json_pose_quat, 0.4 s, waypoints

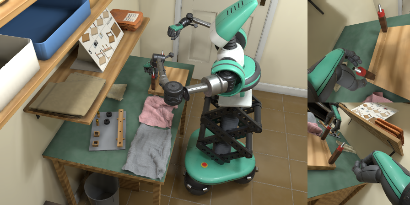R 477 -417 163, 31 41 -86, 53 68 51, 0, tips 35 65 102, 20 42 64, 5 40 64, -10 38 59, -22 37 55. L 503 1 143, -6 -3 -100, -70 71 2, 45, tips 15 -17 125, 24 -77 126, 6 -77 126, -10 -41 62, -21 -39 56. Base. Camera 133 1469 1286, 18 -72 -67, -97 -25 0
{"right": {"position": [0.477, -0.417, 0.163], "rotation": [0.083, 0.312, 0.912, 0.252], "gripper": 0.000, "thumb": [0.035, 0.065, 0.102], "index": [0.020, 0.042, 0.064], "middle": [0.005, 0.040, 0.064], "ring": [-0.010, 0.038, 0.059], "little": [-0.022, 0.037, 0.055]}, "left": {"position": [0.503, 0.001, 0.143], "rotation": [0.032, 0.380, -0.924, 0.001], "gripper": 0.045, "thumb": [0.015, -0.017, 0.125], "index": [0.024, -0.077, 0.126], "middle": [0.006, -0.077, 0.126], "ring": [-0.010, -0.041, 0.062], "little": [-0.021, -0.039, 0.056]}, "base": [0.000, 0.000, 0.000]}

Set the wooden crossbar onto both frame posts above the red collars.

{"right": {"thumb": [0.035, 0.065, 0.103], "ring": [-0.009, 0.037, 0.059], "little": [-0.021, 0.037, 0.055]}, "left": {"position": [0.502, 0.001, 0.149], "gripper": 0.047, "thumb": [0.015, -0.016, 0.125], "index": [0.024, -0.078, 0.126], "middle": [0.006, -0.078, 0.126], "ring": [-0.010, -0.040, 0.065], "little": [-0.022, -0.039, 0.059]}}
